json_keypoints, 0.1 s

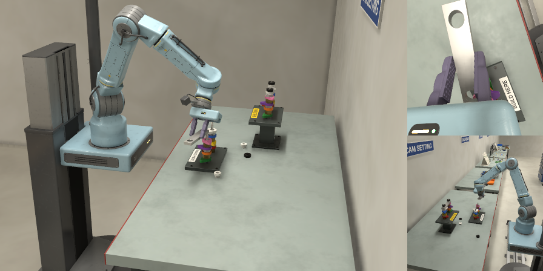R 462 -237 165, -14 -56 -82, -97 24 0, 27. Base. Camera 790 -1773 783, -17 91 -37, 98 20 2
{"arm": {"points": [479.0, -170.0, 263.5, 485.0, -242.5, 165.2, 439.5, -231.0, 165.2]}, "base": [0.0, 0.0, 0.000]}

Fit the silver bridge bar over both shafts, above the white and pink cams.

{"arm": {"points": [477.2, -116.1, 271.5, 484.8, -187.0, 173.2, 448.1, -181.2, 173.1]}}
